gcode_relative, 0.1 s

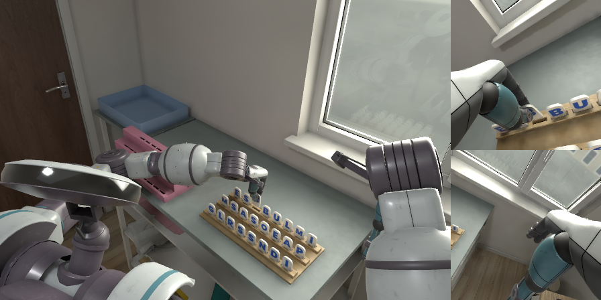R 379 -580 1247, 1 0 -100, 87 -50 1, 119, tips 21 -14 152, 30 130 154, 6 130 155. L 776 -179 908, 10 -2 -99, -98 16 -10, 0, tips 21 -49 153, 24 -69 155, 8 -55 87. Camera -183 -473 1738, 77 34 -53, 41 -91 1

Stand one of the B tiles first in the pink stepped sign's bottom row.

T2 G91 G1 X1.1 Y8.7 Z17.3 A0.0 B0.0 C0.0 S0.2
T2 M100 (middle) 0.0 0.0 -2.1
